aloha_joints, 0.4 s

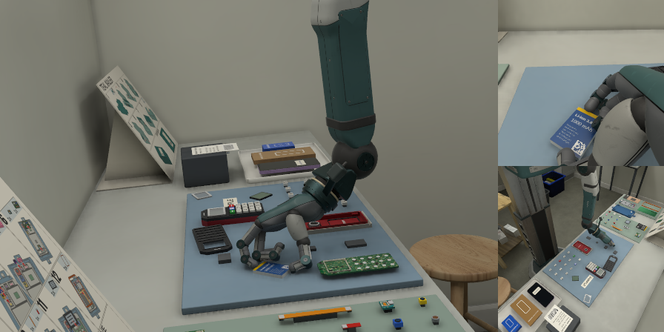R joints -24 103 80 -56 54, 516 245 813, 18 61 -77, 96 -28 0, 34, tips 18 12 110, 16 79 109, 6 43 74. Torso joints 951. Camera 462 1191 1249, 8 -96 -26, -99 -5 -9
[-0.423, 1.804, 1.397, -0.969, 0.943, 0.35, 0.018, 0.012, 0.110, 0.016, 0.079, 0.109, 0.006, 0.043, 0.074, 0.951]

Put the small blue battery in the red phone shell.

[-0.421, 1.813, 1.383, -0.963, 0.943, 0.18, 0.016, 0.022, 0.109, 0.017, 0.070, 0.107, 0.006, 0.043, 0.071, 0.950]
